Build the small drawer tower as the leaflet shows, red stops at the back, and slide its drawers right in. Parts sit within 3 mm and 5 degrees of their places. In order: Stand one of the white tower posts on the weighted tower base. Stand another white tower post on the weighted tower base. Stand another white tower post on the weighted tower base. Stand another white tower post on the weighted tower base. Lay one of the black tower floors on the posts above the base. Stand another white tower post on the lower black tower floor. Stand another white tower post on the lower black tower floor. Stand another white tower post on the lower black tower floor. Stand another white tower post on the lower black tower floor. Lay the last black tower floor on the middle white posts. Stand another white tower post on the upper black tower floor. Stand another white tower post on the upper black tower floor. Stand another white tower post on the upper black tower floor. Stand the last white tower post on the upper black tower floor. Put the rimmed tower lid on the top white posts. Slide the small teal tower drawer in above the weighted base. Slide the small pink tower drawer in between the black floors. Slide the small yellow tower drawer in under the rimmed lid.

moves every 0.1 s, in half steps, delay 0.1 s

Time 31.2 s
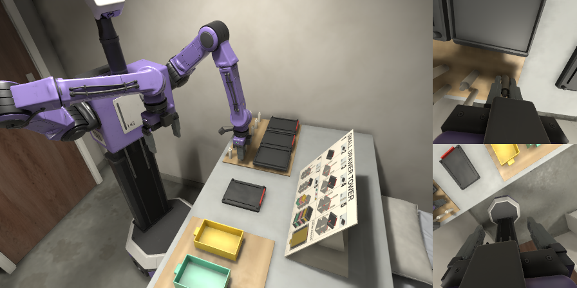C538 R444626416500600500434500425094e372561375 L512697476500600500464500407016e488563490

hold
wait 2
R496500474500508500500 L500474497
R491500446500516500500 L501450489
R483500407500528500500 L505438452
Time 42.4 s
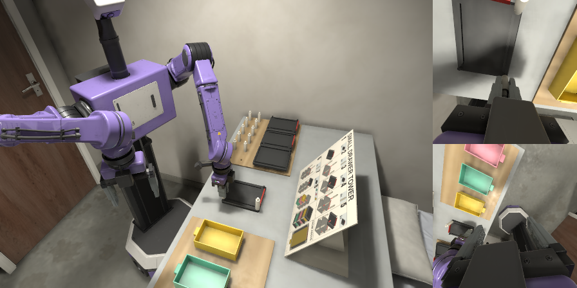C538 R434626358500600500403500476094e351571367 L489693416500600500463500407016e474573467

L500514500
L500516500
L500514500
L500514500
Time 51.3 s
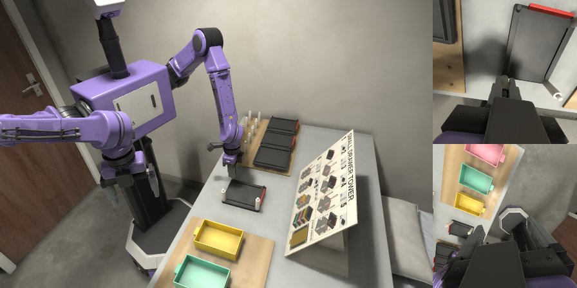C538 R434626358500600500403500476094e351571367 L500693442500600500463500407016e483565480

L500514500
L500516500
L500514500
L500512500
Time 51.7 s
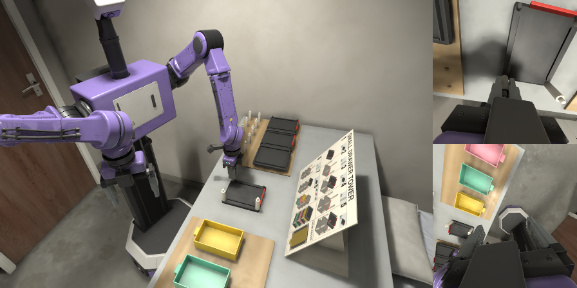C538 R434626358500600500403500476094e351571367 L500695442500600500463500407016e483566479

L500508500
hold
hold
hold
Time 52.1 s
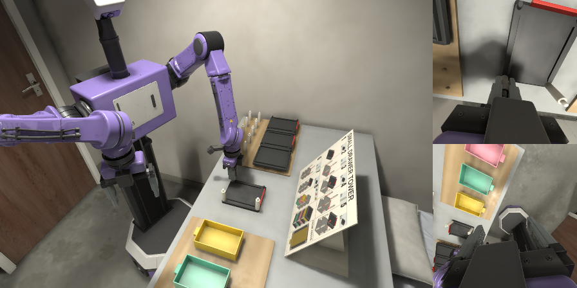C538 R434626358500600500403500476094e351571367 L500696441500600500463500407016e484567478

L500500500
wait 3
L500500500500500500520
hold
hold
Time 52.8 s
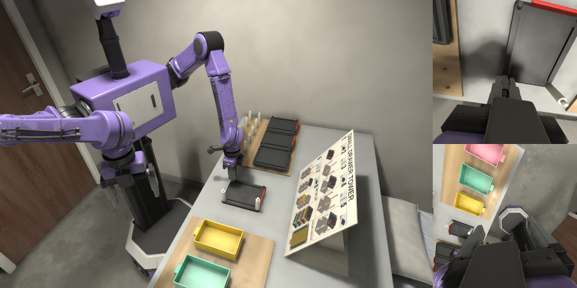C538 R434626358500600500403500476094e351571367 L500696441500600500463500407024e484567479

hold
L500498500
L500482500
L500458503
L506430513
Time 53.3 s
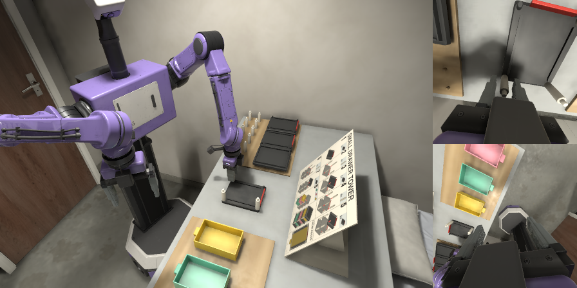C538 R434626358500600500403500476094e351571367 L500695441500600500463500407036e483567479

L514410530
L530420559
L547448590
L557478613
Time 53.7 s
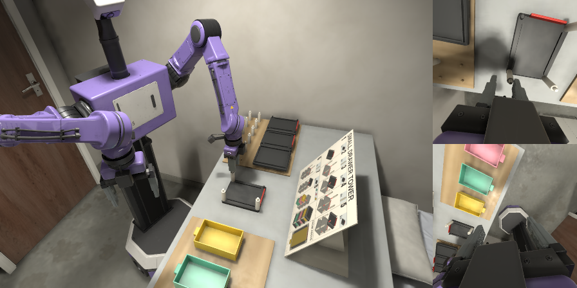C538 R434626358500600500403500476094e351571367 L502683446501600500463500407036e482559486

L564496626
L560504632
L554506637e533492592
L546506639
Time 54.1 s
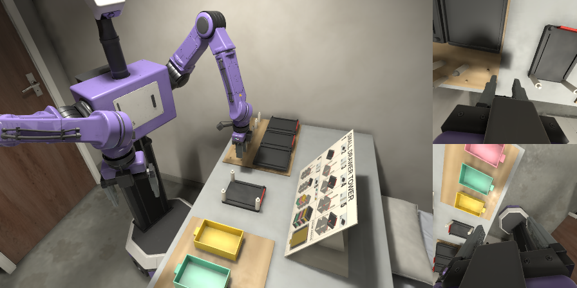C538 R434626358500600500403500476094e351571367 L511682465500600499463499407036e486555499

L537506639
L528506626
L519506607
L511504574
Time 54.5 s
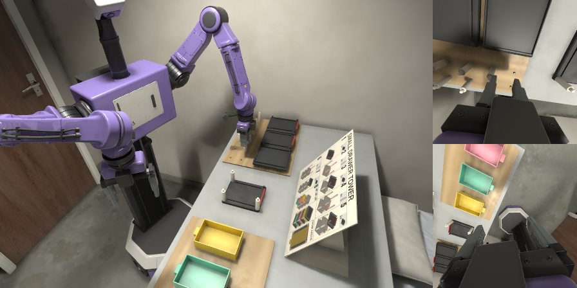C538 R434626358500600500403500476094e351571367 L517683485500600499463499407036e489554513

hold
L502502520
hold
hold
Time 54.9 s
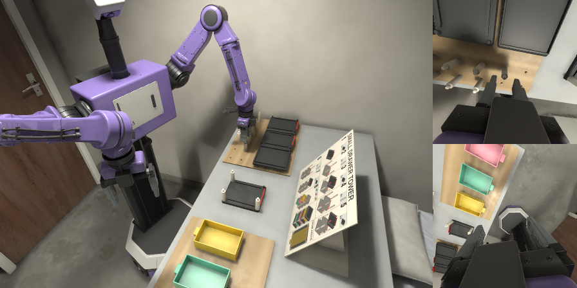C538 R434626358500600500403500476094e351571367 L518683492500600500463500407036e489554519

L500500500
L500500500
L500514500
L501532499
L501552499
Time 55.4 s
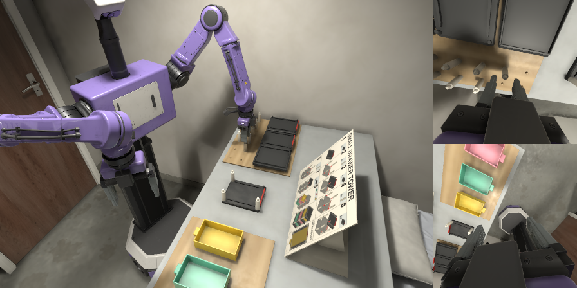C538 R434626358500600500403500476094e351571367 L518684492500600500463500407036e490554519

L501564499
L501566501
L501560501
L499544501
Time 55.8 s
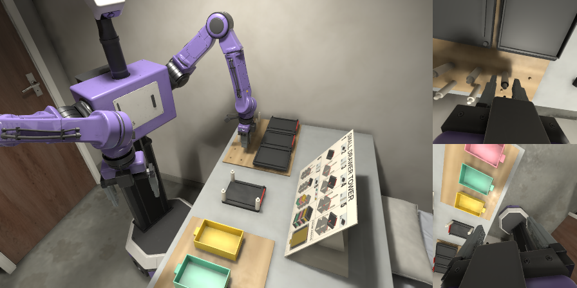C538 R434626358500600500403500476094e351571367 L518693492500600500463500407036e495559514

hold
hold
L500502500500500500464
hold
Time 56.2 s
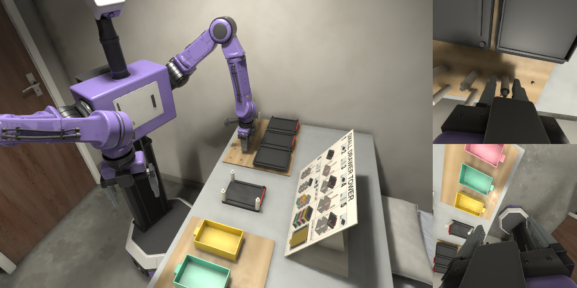C538 R434626358500600500403500476094e351571367 L518697492500600500463500407036e497563511

L500502500
L500502500
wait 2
L500478500
L502454493
L507436464
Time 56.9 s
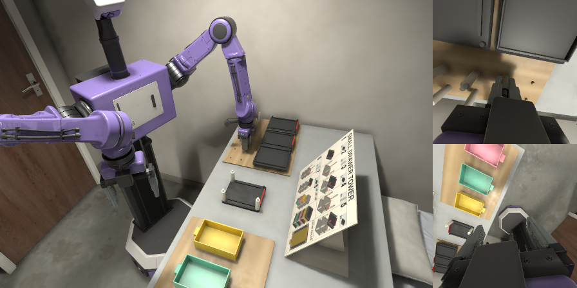C538 R434626358500600500403500476094e351571367 L518697492500600500463500407016e497563511

L515432430
L520444398e484488479
L527460375
L528476364
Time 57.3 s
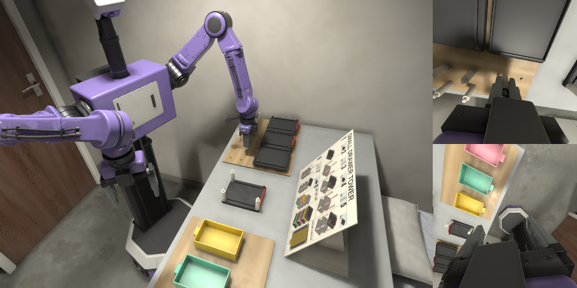C538 R434626358500600500403500476094e351571367 L520688485500600500463500407016e493558511

L528486358
L528492358
L526496357
L526500357
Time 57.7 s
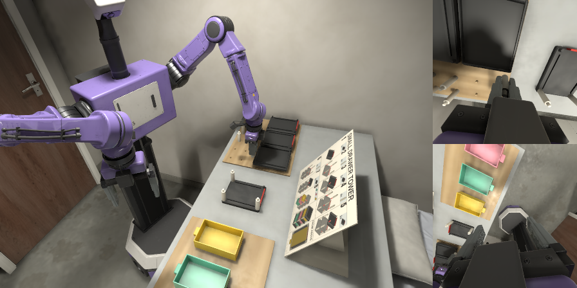C538 R434626358500600500403500476094e351571367 L525685464500600501463501407016e494561502

L526504357
L528510358
L526516365
L520532395
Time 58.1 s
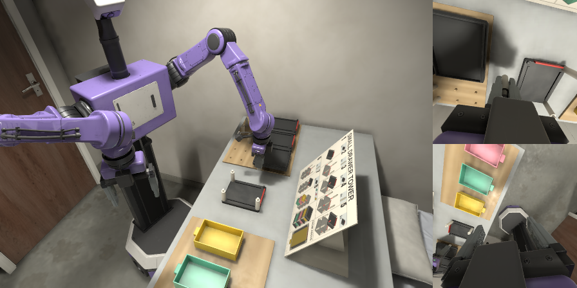C538 R434626358500600500403500476094e351571367 L529685443500600501463501407016e495570490

L513544428
L506540462
hold
L502512496
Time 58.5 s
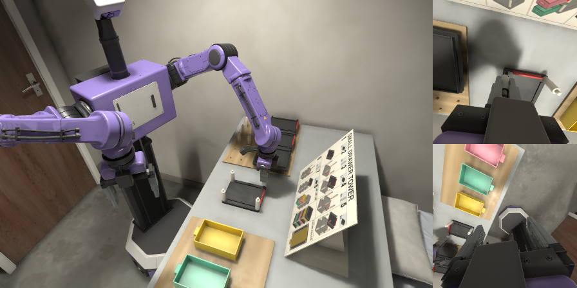C538 R434626358500600500403500476094e351571367 L532690430500600500463500407016e496580481

hold
hold
hold
hold
hold
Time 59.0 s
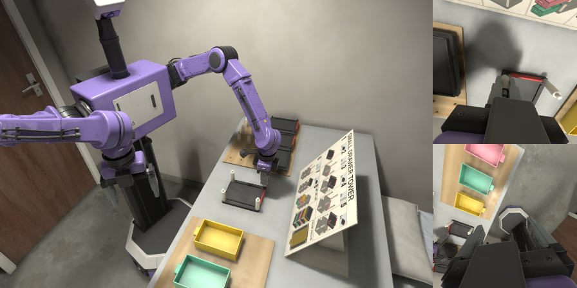C538 R434626358500600500403500476094e351571367 L532692429500600500463500407016e496581481

L499504501
L499506501
L500512500
L500514500
L500516500e508512503
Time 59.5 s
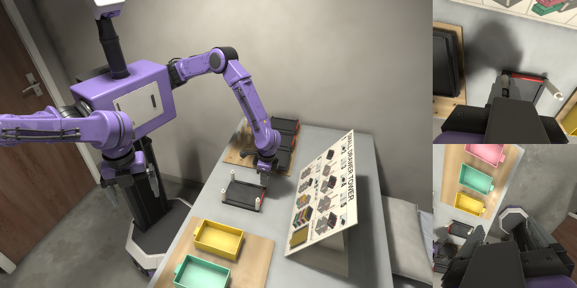C538 R434626358500600500403500476094e351571367 L532693429500600500463500407016e496582481

L500516500e508512503
L500514500e507512502
L500514500
L500512500
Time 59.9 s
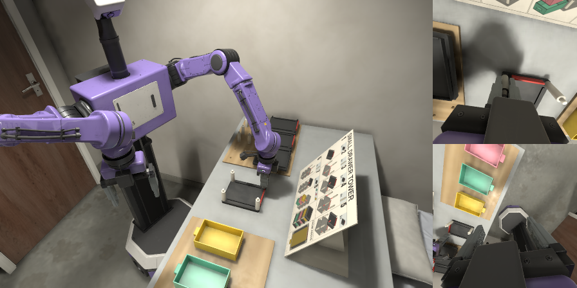C538 R434626358500600500403500476094e351571367 L532695429500600500463500407016e497584481

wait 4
L500500500
hold
hold
hold
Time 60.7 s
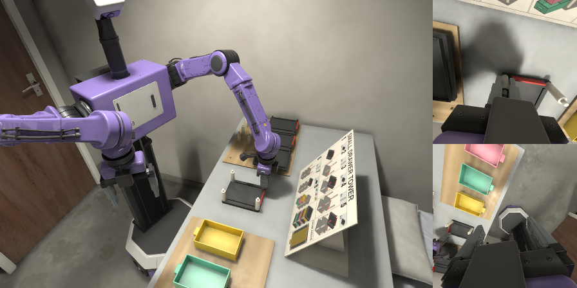C538 R434626358500600500403500476094e351571367 L532696429500600500463500407016e497584480

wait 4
L500500500500500500520
hold
hold
hold
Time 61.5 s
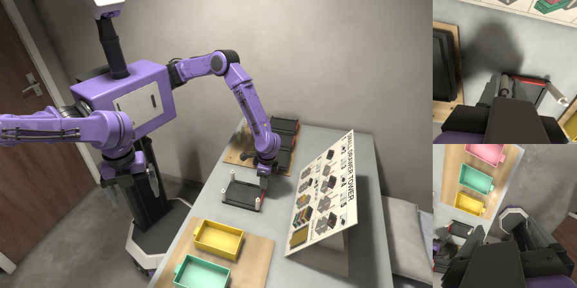C538 R434626358500600500403500476094e351571367 L532696429500600500463500407036e497584480

L500494500
L500472500
L500448503500498500488
L505424509500488500500
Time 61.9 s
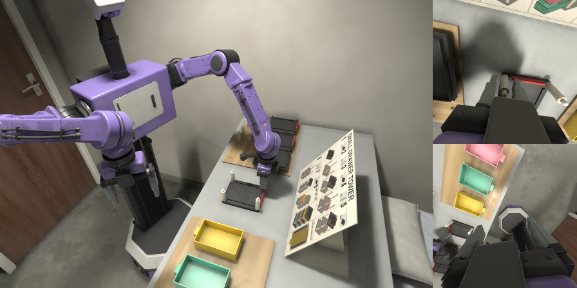C538 R434626358500600500403500476094e351571367 L532695429500600500463500407036e497584481

L512418519500478500500
L527432538500466500500
L538456557500456500500
L549480572500450500500
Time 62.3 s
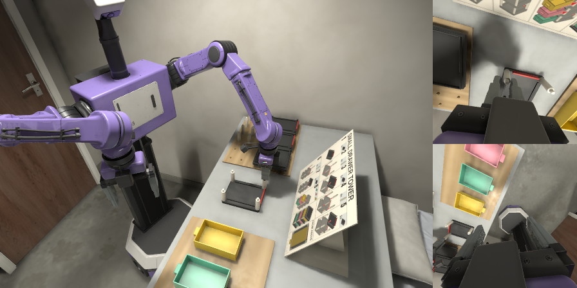C538 R434626358500600500403500476094e351571367 L533684431500600500471500404024e495576484

L554494578499448501500
L556502582500448500500
L557504583500448500500
L557506583500448500500
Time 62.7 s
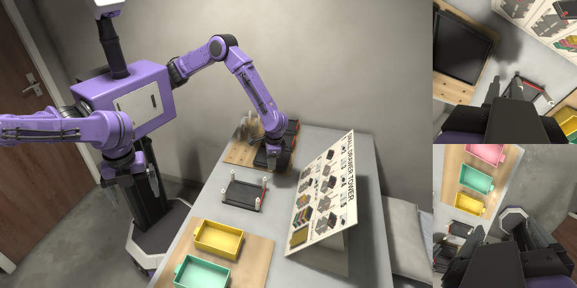C538 R434626358500600500403500476094e351571367 L541682442500600499497499400024e496573489

L557506583500446500500
L556506582501446501500e521506535
L557506581500446500500
L557506581500448500500
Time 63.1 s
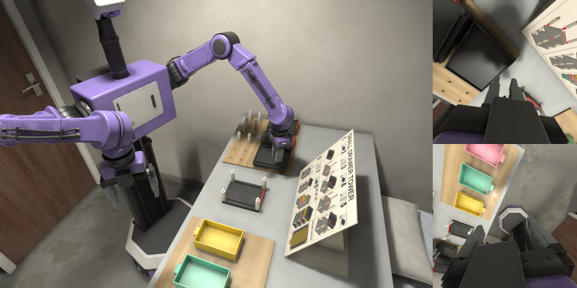C538 R434626358500600500403500476094e351571367 L549683454500600499524499403024e499573494

L557506583500448500500
L556506582500448500500
L557504583500448500500
L557504583500446500500
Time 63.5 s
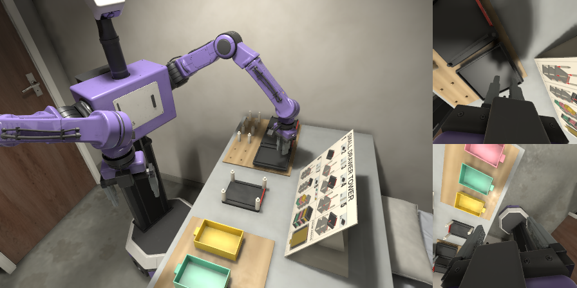C538 R434626358500600500403500476094e351571367 L557684467500600499549500413024e502574499

L556504582500446500500
L556506582500446500500
L556506582500448500500
L558506582501448499500
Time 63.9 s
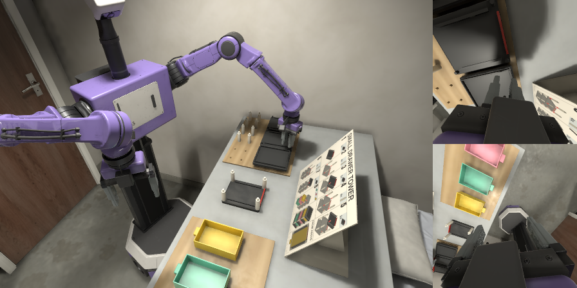C538 R434626358500600500403500476094e351571367 L566684479500600499572500430024e505577504

L557506581501448499500
L553504576501452499500
L544504566500458500500
L530502545500472500500
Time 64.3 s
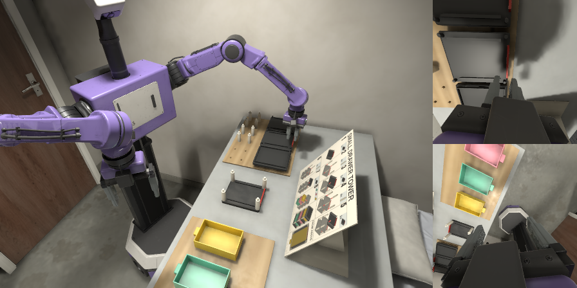C538 R434626358500600500403500476094e351571367 L574685491500600500588500452024e508581507

hold
hold
hold
hold
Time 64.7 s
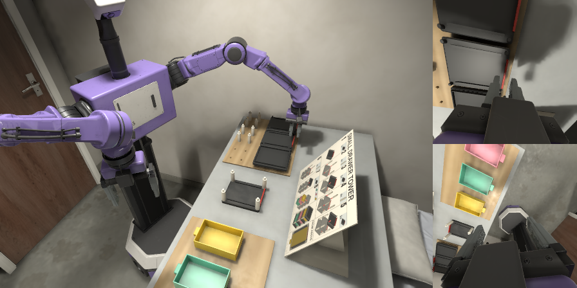C538 R434626358500600500403500476094e351571367 L578686497500600499593500463024e509583509

hold
L500522500
L500544500
L499560501
